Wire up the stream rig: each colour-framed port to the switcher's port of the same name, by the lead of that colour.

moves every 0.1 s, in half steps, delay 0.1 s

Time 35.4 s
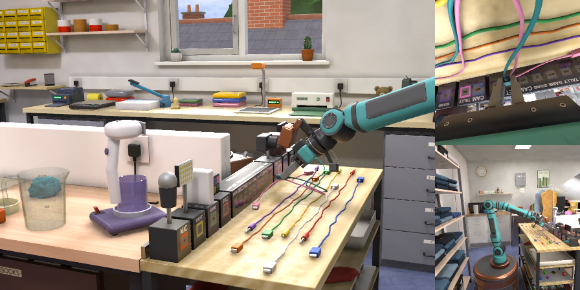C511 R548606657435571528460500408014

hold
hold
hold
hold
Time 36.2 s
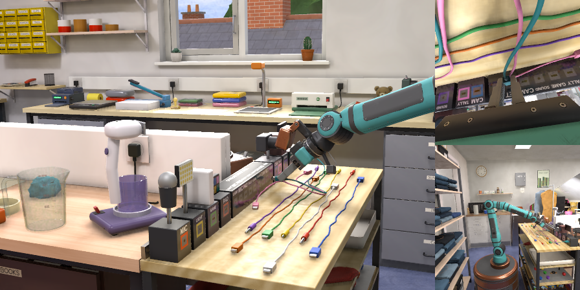C511 R547608658435570528460500408014

R483500505
R488498503
R490498502
R489498505
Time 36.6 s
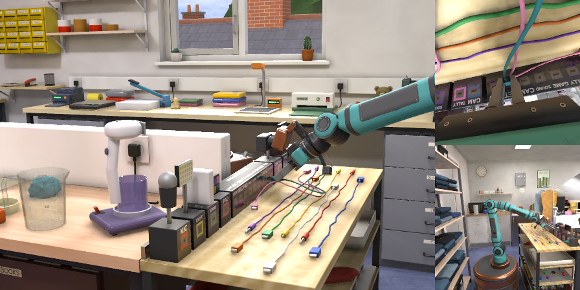C511 R544608659434569529460500408014

R485498506
R482498508502500504500
R480498509
R478498510
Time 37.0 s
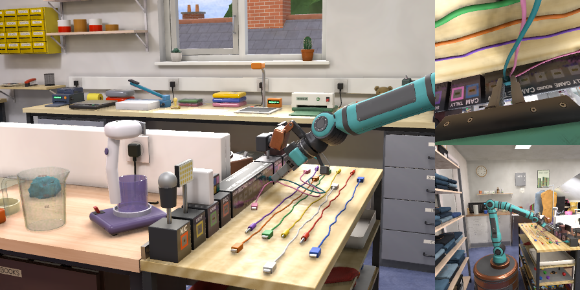C511 R542608660434569529460500408014

R476498510
R476498510
hold
R493498503
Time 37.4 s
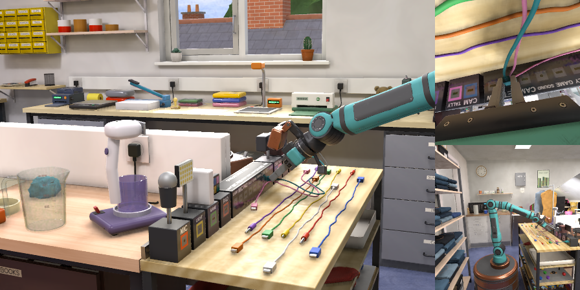C511 R541608660434570528460500408014

R502498499502500504500
R504498498
R504496498503500501500
hold
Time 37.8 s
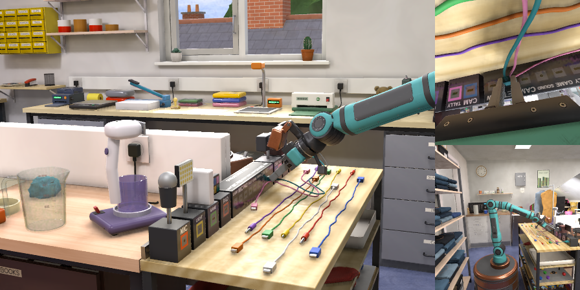C511 R541608660434569528461500408014

hold
hold
hold
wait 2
R504496498500502500510
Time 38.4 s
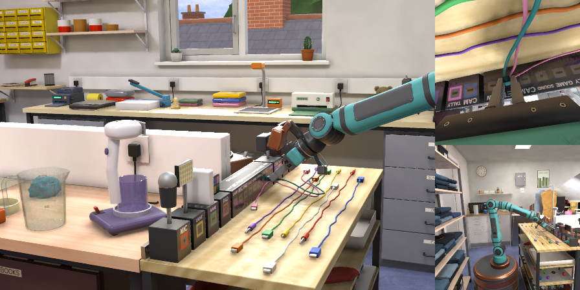C511 R541608660434569529461500408014

R504496498500502500508
hold
hold
hold
hold
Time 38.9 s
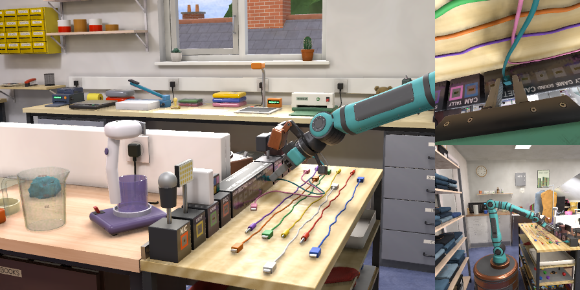C511 R541608660434570529460500408022

R508476494
R519454494501506502500
R532436499501516502500
R546436510500530500523
R551452525500542500500
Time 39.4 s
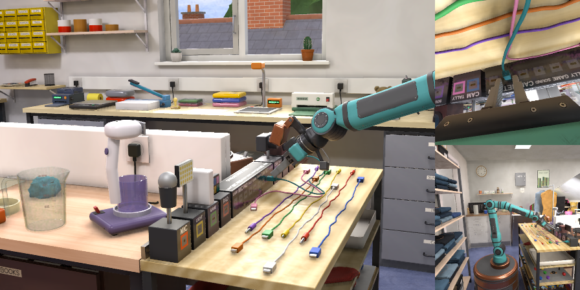C511 R543603660435569531458500409022

R553468538500550500500
R551484544500554500500
R550494548500556500500
R547498550500556500500
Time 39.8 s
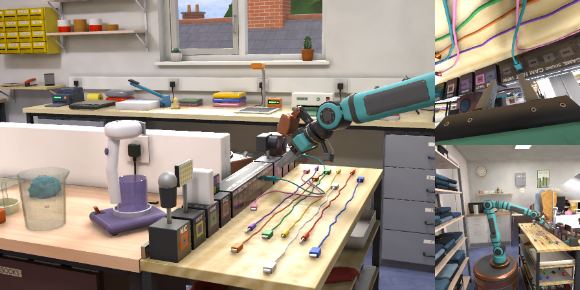C511 R551597664443569544438500421045

R546500553501556499500
R540500557501556499500
R537500559501556498500
R532500559500558500500
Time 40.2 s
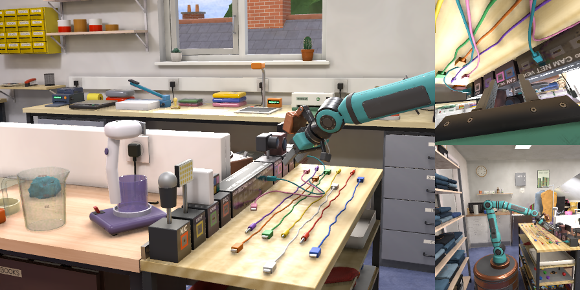C511 R557598672459570558418500442045

R528502561500558500500
R524502564500558500500
R523504566500556500500
R524508567501556498500
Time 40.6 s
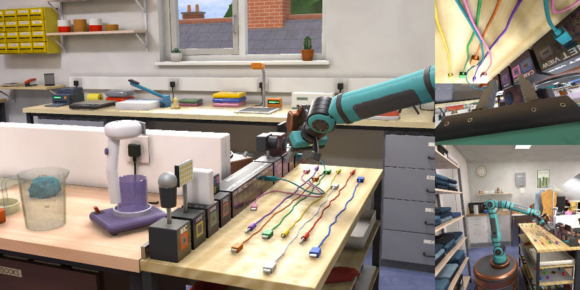C511 R562598682478570568405500469045

R526514568500556498500
R529524570500552498500
R528534567500548500500
R526536559500538500500
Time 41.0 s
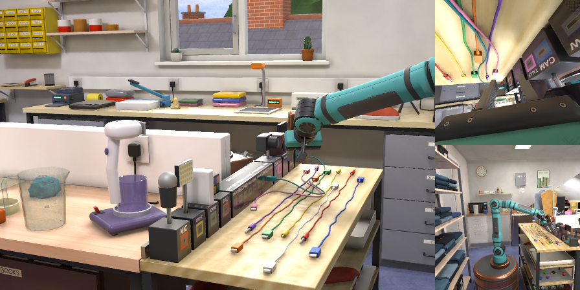C511 R565600692498570571400500497045

R524530545500530500500
R517520529
hold
hold
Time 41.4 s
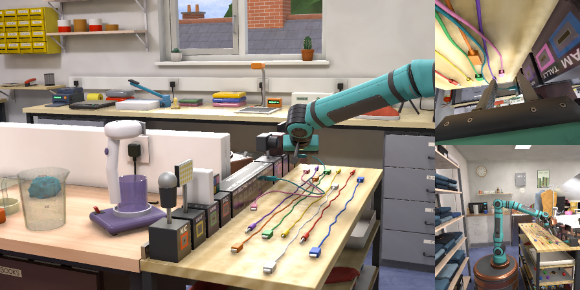C511 R569605700511571570401500515045

hold
hold
R508500513500506500482
R517504528500512500500
R529512552500520500500
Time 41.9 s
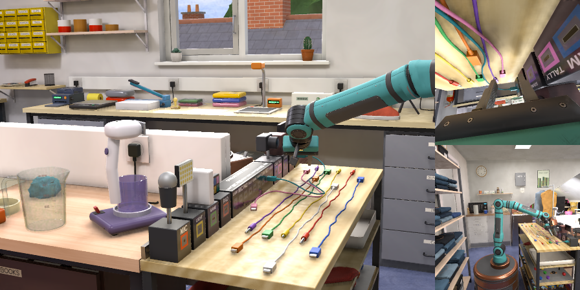C511 R569606701512571570401500517035

R535518567500524500500
R534522564500524500500
R530524552500520500500
R520522532
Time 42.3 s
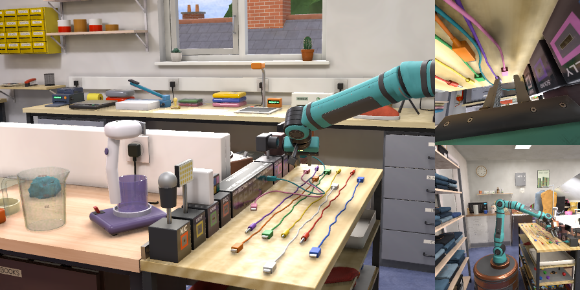C511 R574608710520571568404500528027

R511520515
R507524508
R505528507
R505526507
